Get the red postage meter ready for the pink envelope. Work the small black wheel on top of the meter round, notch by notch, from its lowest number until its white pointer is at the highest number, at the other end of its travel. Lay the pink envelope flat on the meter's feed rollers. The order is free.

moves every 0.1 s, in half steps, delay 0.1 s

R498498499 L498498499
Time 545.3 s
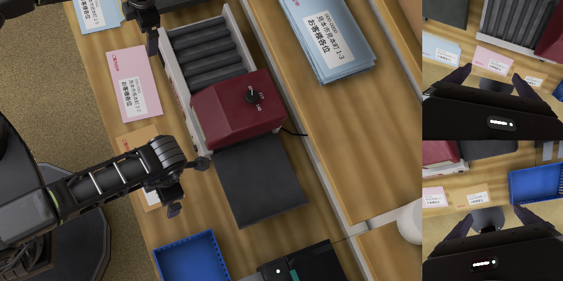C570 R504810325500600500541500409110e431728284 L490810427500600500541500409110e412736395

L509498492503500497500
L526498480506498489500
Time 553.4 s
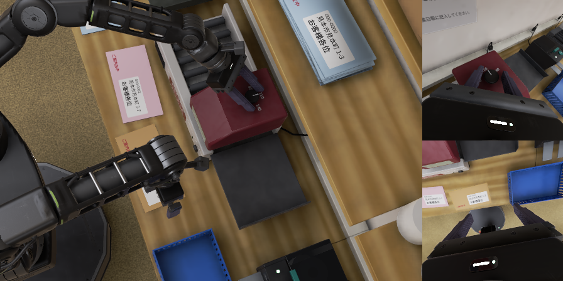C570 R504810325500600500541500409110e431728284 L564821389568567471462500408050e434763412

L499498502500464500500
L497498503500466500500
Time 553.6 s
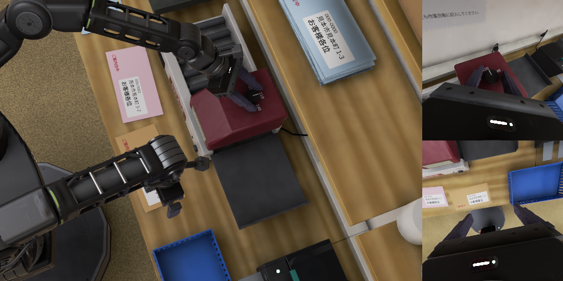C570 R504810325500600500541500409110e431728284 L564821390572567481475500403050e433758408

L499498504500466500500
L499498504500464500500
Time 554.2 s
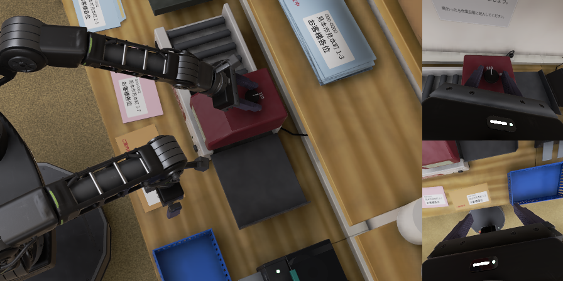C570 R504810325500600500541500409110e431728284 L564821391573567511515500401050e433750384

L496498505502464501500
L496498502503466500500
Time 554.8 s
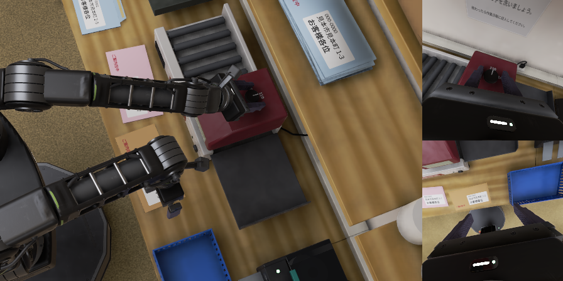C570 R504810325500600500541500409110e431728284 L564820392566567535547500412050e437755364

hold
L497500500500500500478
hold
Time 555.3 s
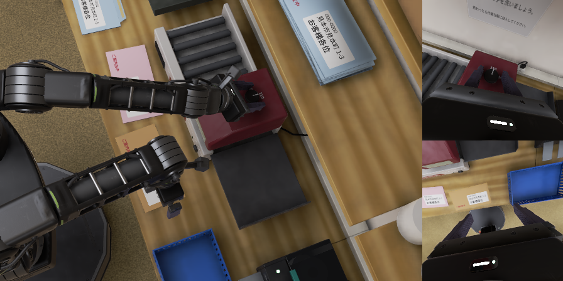C570 R504810325500600500541500409110e431728284 L564821392565567535547500412050e437755363

L497498500
hold
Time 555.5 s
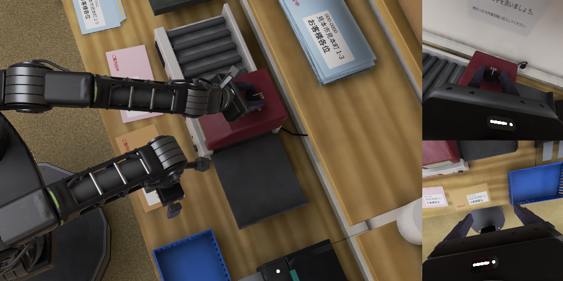C570 R504810325500600500541500409110e431728284 L564820393565567535547500412039e437755363

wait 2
L498498496500502500500
L498498496500510500500
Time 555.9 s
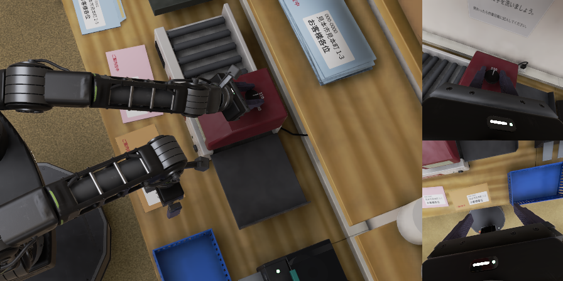C570 R504810325500600500541500409110e431728284 L564821393565567535547500412037e437755363

L499498494500518500500
L499500494500526500500
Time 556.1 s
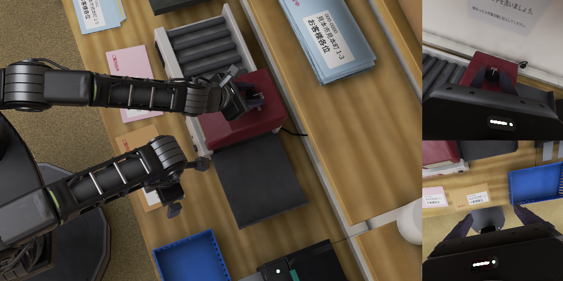C570 R504810325500600500541500409110e431728284 L564821393566567533545500411037e436754364

L499500494500534500500
L499500494497536500500
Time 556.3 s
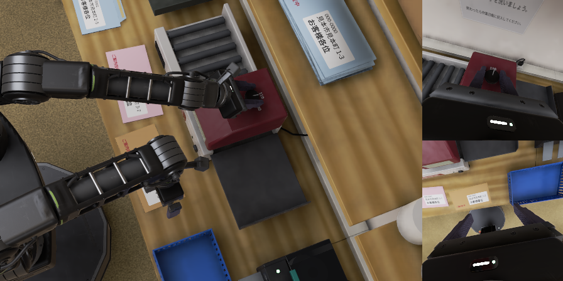C570 R504810325500600500541500409110e431728284 L564821392569567527536501407037e435752369

L499500494497534500500
L499500494497534500500
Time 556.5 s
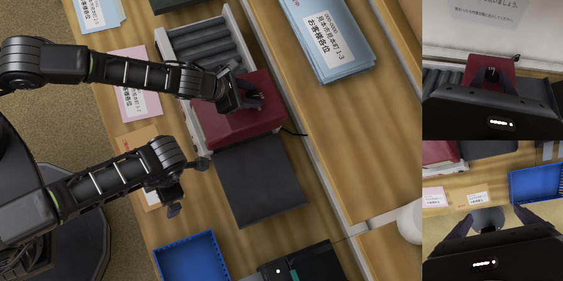C570 R504810325500600500541500409110e431728284 L564821392572567517522501402037e434750377

L498500493497534500500
L498500493496534499500
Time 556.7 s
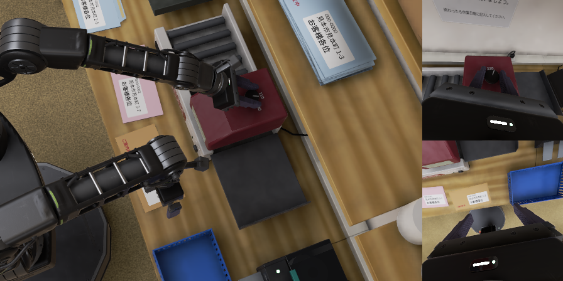C570 R504810325500600500541500409110e431728284 L564820391573567507508501400037e433750385

L498500493496534499500
L498500493497534500500
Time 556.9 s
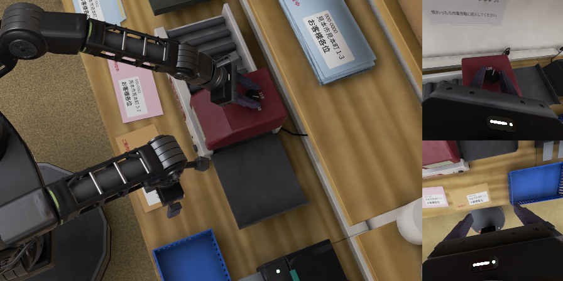C570 R504810325500600500541500409110e431728284 L564820391574567497495501400037e432751394

L498500493497534500500
L498500493497534500500
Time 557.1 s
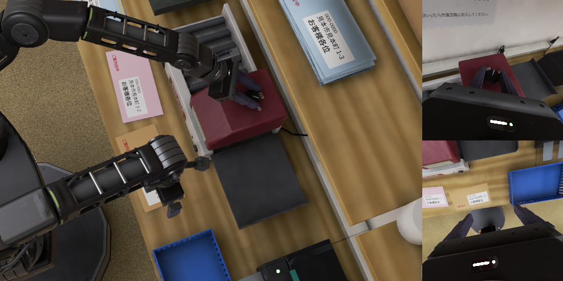C570 R504810325500600500541500409110e431728284 L564820390573567487482501402037e432754402

L498500493497534500500
L498500493497534500500
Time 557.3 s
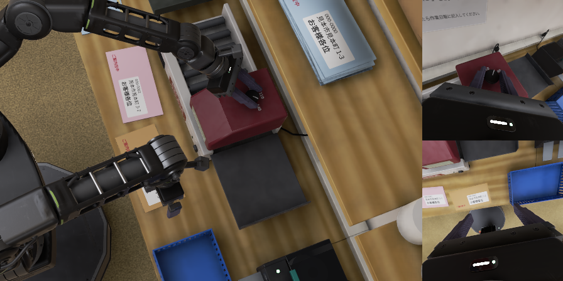C570 R504810325500600500541500409110e431728284 L564820390570567477468501405037e433759409

L498500493497534500500
L498500493497534500500
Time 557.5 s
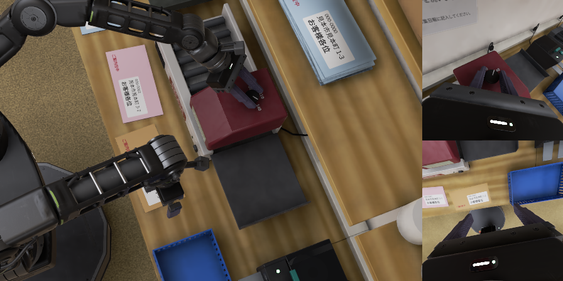C570 R504810325500600500541500409110e431728284 L564820390567567468456501410037e434764413

L498500493497532500500
L498500493497528500500
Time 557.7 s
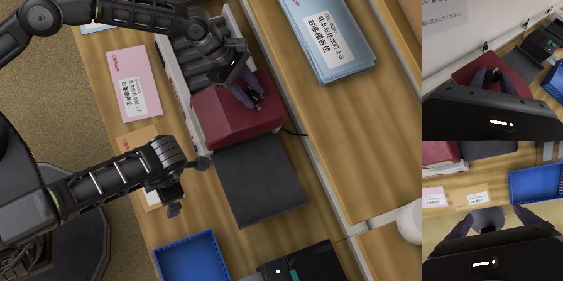C570 R504810325500600500541500409110e431728284 L564820389562567459444501417037e437769415

L499500494499522502521
L498500496499512502500
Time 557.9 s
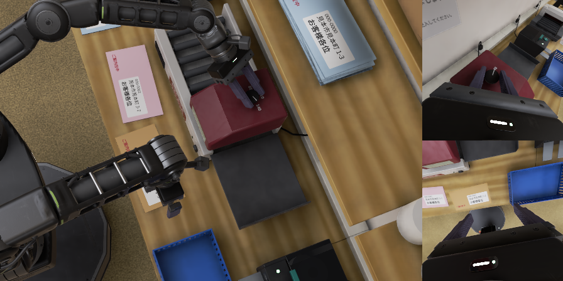C570 R504810325500600500541500409110e431728284 L563820389557567452435501424037e440775414

hold
hold
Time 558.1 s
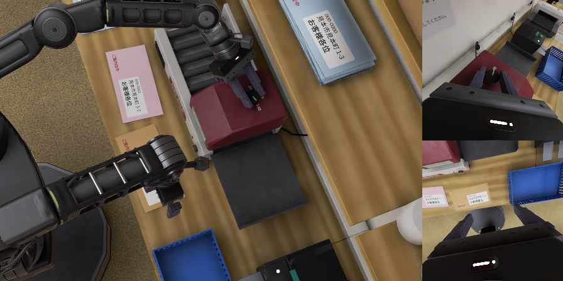C570 R504810325500600500541500409110e431728284 L564820389554567449431501427043e442778412

hold
hold
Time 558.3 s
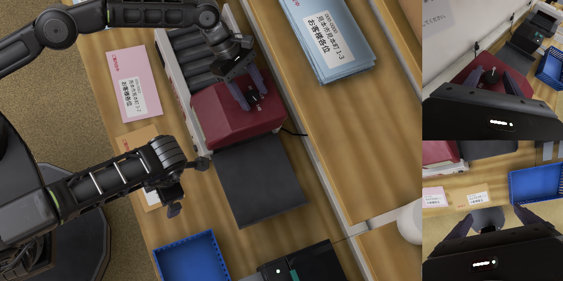C570 R504810325500600500541500409110e431728284 L564820389554567449431500428058e443779412

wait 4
L497498497
hold
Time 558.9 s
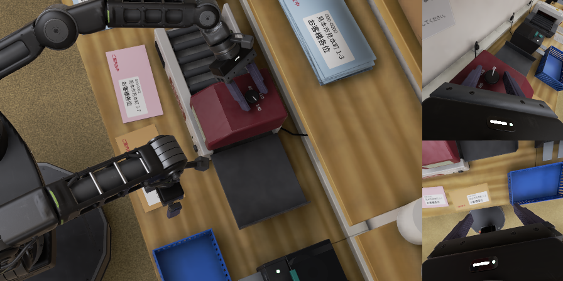C570 R504810325500600500541500409110e431728284 L564821389554567449431500428058e443779412

L498498499
hold
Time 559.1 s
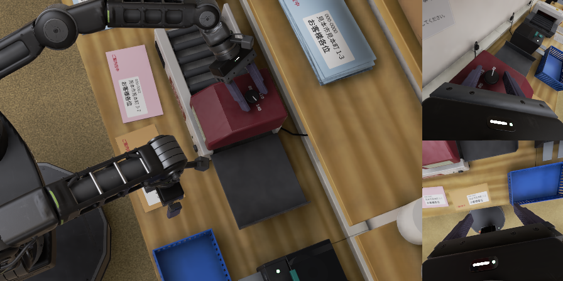C570 R504810325500600500541500409110e431728284 L563821388554567449431500428058e443778412

hold
L488482508499500502500
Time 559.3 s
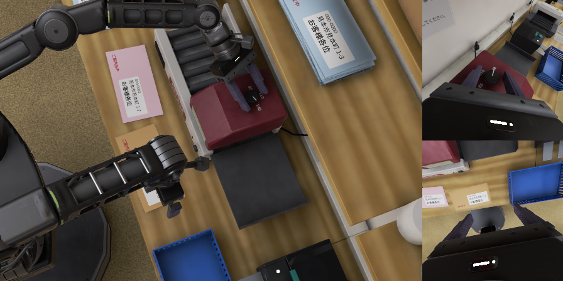C570 R504810325500600500541500409110e431728284 L564821388554567449431500428058e443779412

L476466519496498502500
L457464537491494505500
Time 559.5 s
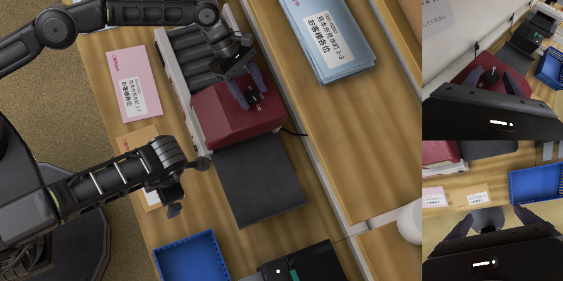C570 R504810325500600500541500409110e431728284 L562818390554567449431499427058e443778412

L441476550486490511489
L433496551482486516500
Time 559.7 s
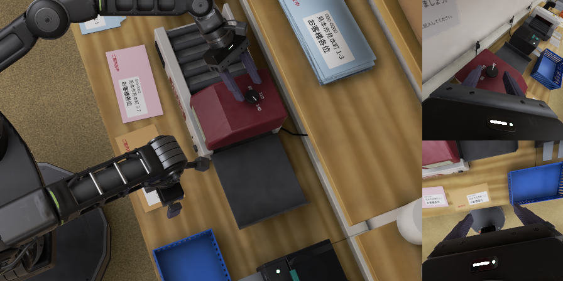C570 R504810325500600500541500409110e431728284 L557815395553566448434494425058e438774416

L432514543476484519477
L433526538476484519500
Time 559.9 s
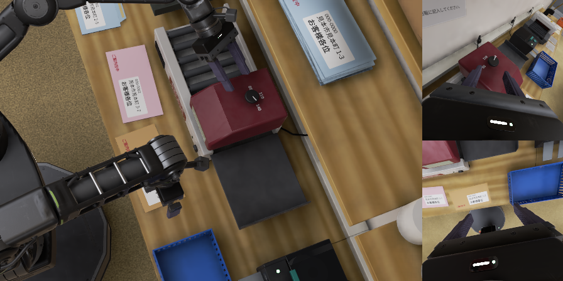C570 R504810325500600500541500409110e431728284 L550815400552566446439484422058e432771422

L432532533478484521469
L430534529480482522500
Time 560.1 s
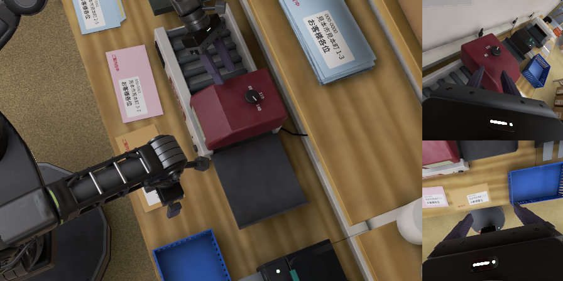C570 R504810325500600500541500409110e431728284 L542819404551565443446473420042e426769427

L433536525480482522475
L433540523480482522500
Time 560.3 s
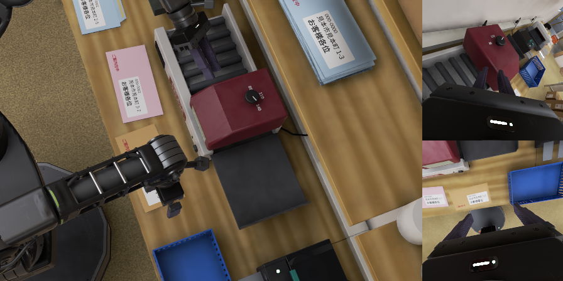C570 R504810325500600500541500409110e431728284 L535823407550564442455462419024e420767431

L433542523480482522481
L432544520481482520500
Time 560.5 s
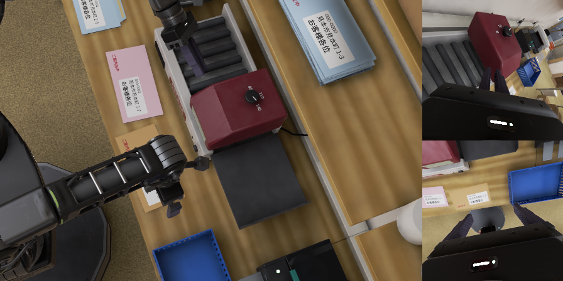C570 R504810325500600500541500409110e431728284 L528828410549564440465452420008e414765434

L434546518482482522500
L434546518482480522500
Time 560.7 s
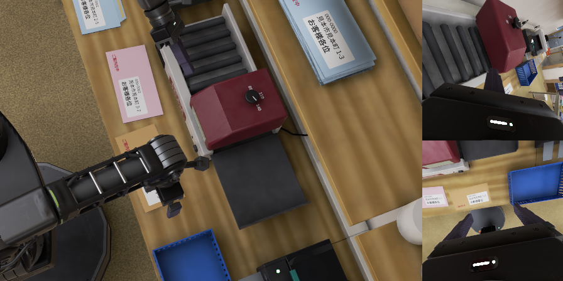C570 R504810325500600500541500409110e431728284 L520833412548563439475444421000e409764436

L434546518482480522500
L435546517481480520500
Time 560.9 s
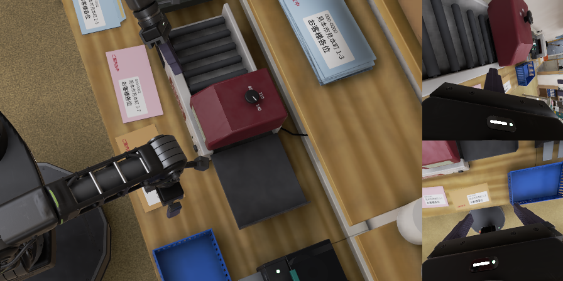C570 R504810325500600500541500409110e431728284 L513838415548563439486436424000e405764438

L433548515481480520500
L432550514481480520500
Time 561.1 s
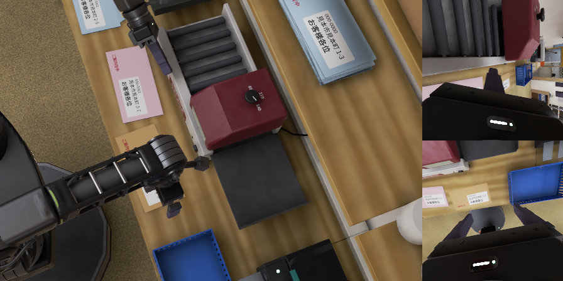C570 R504810325500600500541500409110e431728284 L506844417548562438498430429000e401763439

L432550511482480522500
L430548513484480520500
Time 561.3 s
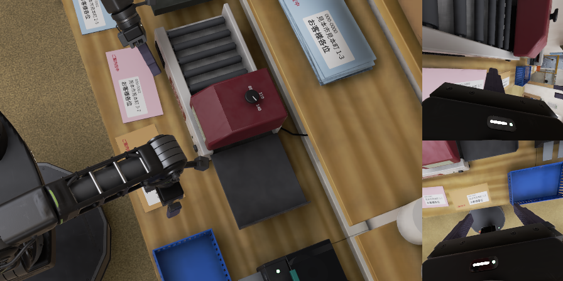C570 R504810325500600500541500409110e431728284 L498849418548561437509425434000e397763440

L429546514482480519500
L432546511482480519500
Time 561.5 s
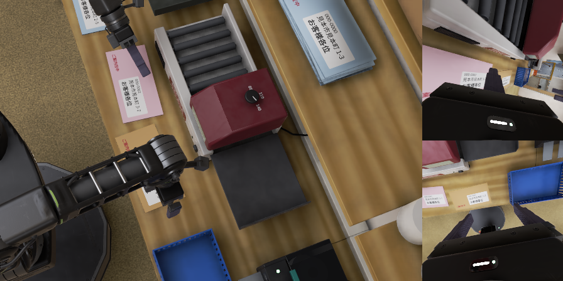C570 R504810325500600500541500409110e431728284 L490855420549561437520422440000e393763441

L438544509485482519500
L458538504490486512500
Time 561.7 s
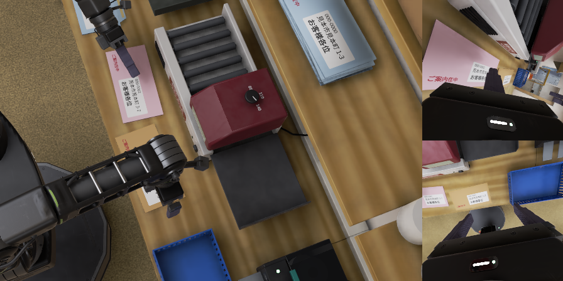C570 R504810325500600500541500409110e431728284 L483860421550560437530420448000e389764442

L476532498494490508500
L489522494
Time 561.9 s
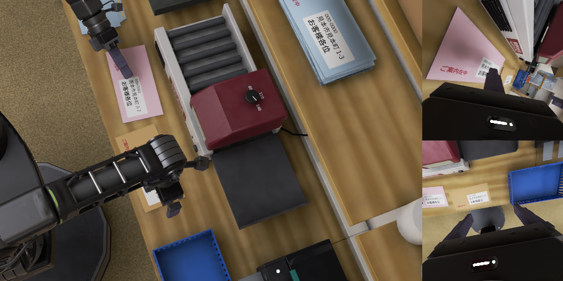C570 R504810325500600500541500409110e431728284 L479864422550560437536420452000e387765443

L498512493500500503500
hold
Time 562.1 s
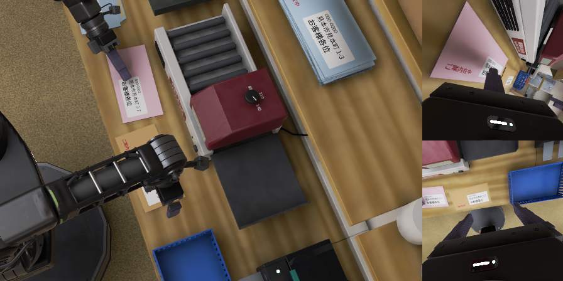C570 R504810325500600500541500409110e431728284 L478867421550560438538420454000e387766444

L500498497500500500500
L498498499
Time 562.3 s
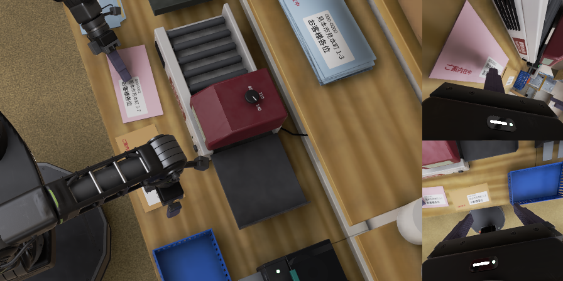C570 R504810325500600500541500409110e431728284 L478867421550560438538420453000e388766444

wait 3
L500498497
L501498496
